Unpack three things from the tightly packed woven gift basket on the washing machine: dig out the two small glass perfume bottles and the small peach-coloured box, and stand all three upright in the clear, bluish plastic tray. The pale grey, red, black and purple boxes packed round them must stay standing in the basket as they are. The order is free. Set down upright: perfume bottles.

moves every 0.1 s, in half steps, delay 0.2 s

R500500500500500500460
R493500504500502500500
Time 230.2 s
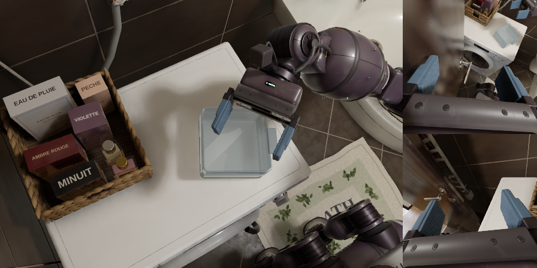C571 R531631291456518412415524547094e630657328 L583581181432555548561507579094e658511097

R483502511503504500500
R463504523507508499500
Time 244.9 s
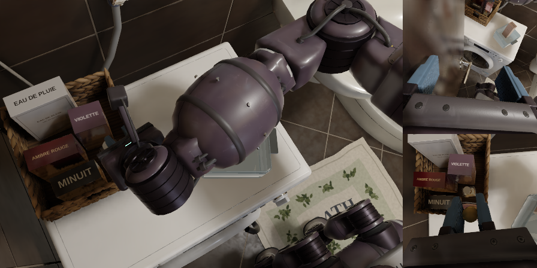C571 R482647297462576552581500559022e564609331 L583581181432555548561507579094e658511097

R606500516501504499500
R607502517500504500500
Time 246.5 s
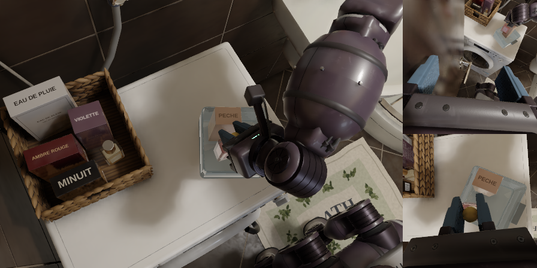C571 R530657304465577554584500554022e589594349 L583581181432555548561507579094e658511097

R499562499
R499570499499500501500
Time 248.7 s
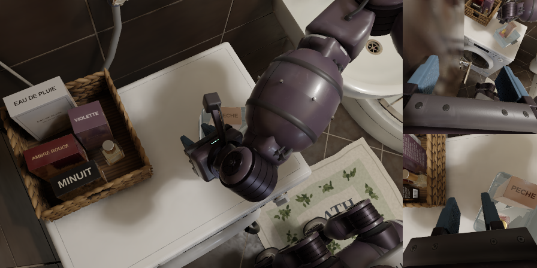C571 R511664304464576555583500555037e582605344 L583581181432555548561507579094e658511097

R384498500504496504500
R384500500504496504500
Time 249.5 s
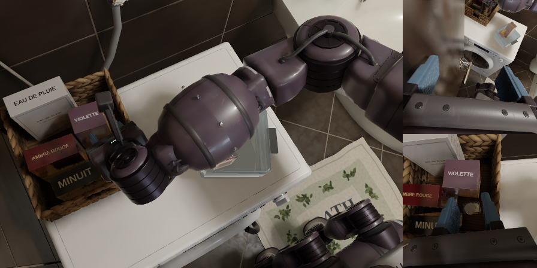C571 R470665304459571557581500559037e562618325 L583581181432555548561507579094e658511098

hold
hold
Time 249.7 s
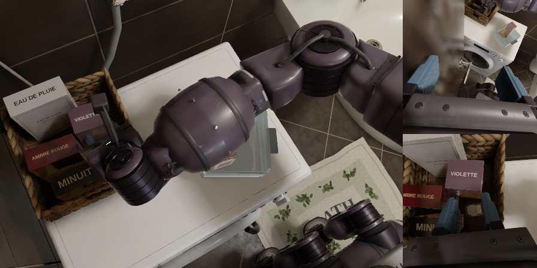C571 R469666304459571557581499559037e561619323 L583581181432555548561507579094e658511098

R500510500
R500522500e499496499
R500534500e493492496
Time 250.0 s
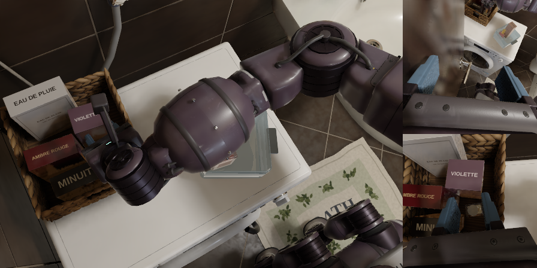C571 R469666304459571557581500559037e561619323 L583581181432555548561507579094e658511097

R499536501
R501538501499500501500
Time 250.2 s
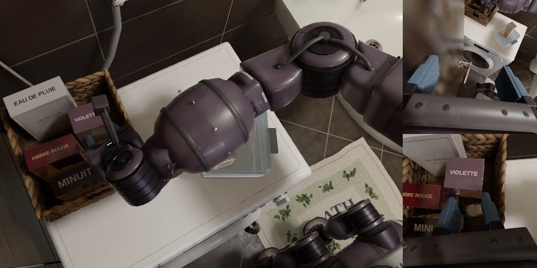C571 R469669304459571557581500559037e561619323 L583581181432555548561507579094e658511097

R500532500
R500524500
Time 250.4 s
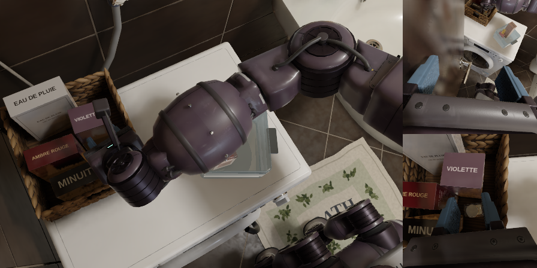C571 R469672304459571557581500559037e560619322 L583581181432555548561507579094e658511097

R500518500500500500463
R500512500
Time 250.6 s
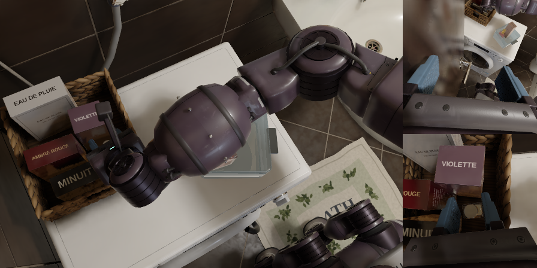C571 R469675304458571557581501559037e560620322 L583581181432555548561507579094e658511097

hold
hold
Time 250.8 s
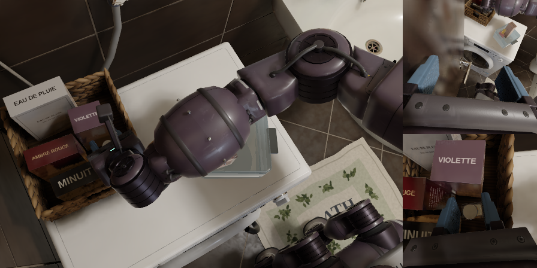C571 R469678304458571557581500559037e560621321 L583581181432555548561507579094e658511097

hold
hold
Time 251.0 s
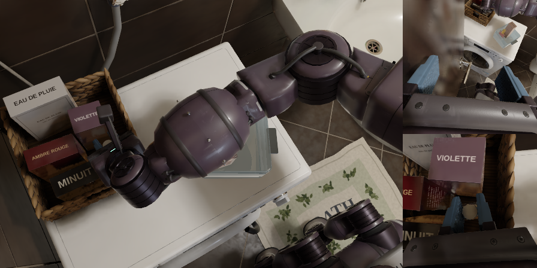C571 R469678304458571557581501559023e560622321 L583581181432555548561507579094e658511097

hold
R500488500
R500472500
R500448500
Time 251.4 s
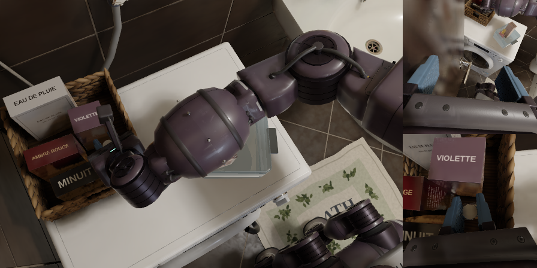C571 R469678304458571557581501559022e560622321 L583581181432555548561507579094e658511097

R501430499
R501418499
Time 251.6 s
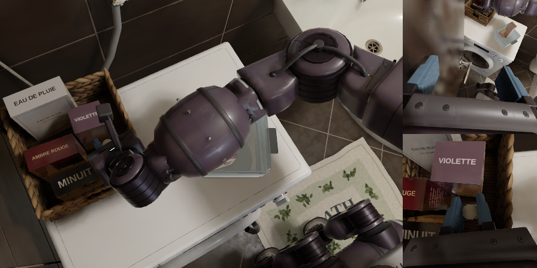C571 R469676304458571557581501559022e560620322 L583581181432555548561507579094e658511097

R500416500
R500416500
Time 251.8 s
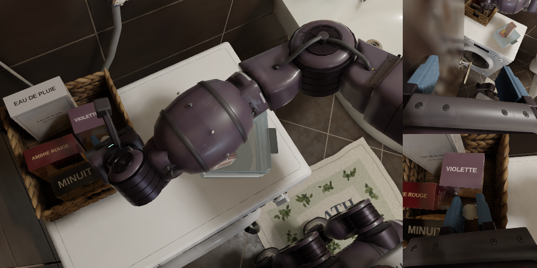C571 R469669304458571557581501559022e560617323 L583581181432555548561507579094e658511097

R500416500
R508418500
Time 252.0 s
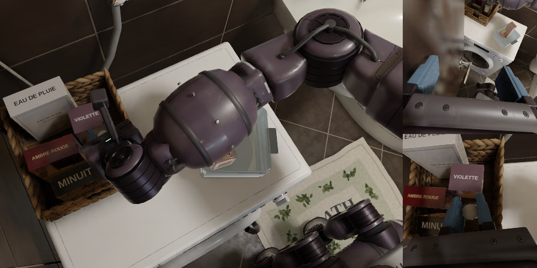C571 R469660304458571557581501559022e560613325 L583581181432555548561507579094e658511097

R518422501
R547438504
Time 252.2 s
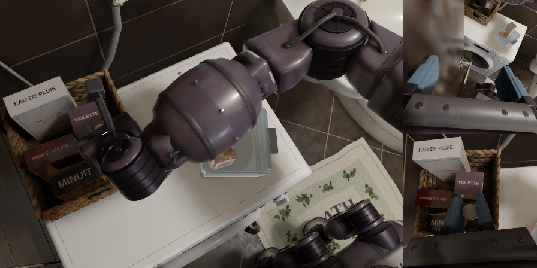C571 R469652304458571556581501559022e560608326 L583581181432555548561507579094e658511097

R575456507501502499500
R596478509
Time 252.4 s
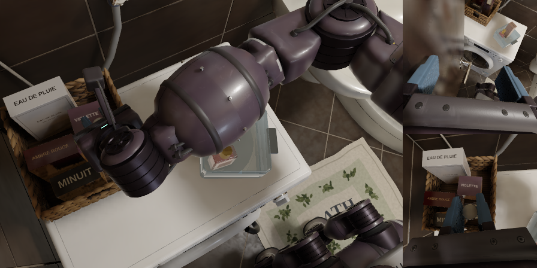C571 R471644304458571556581501559022e561603328 L583581181432555548561507579094e658511097

R606492510501504499500
R609500510
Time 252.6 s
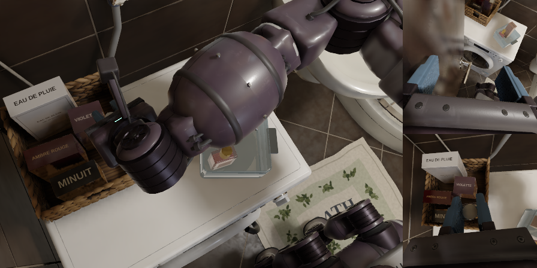C571 R478639305458571557581501559022e565598333 L583581181432555548561507579094e658511097

R606502510
R593502509500504500500
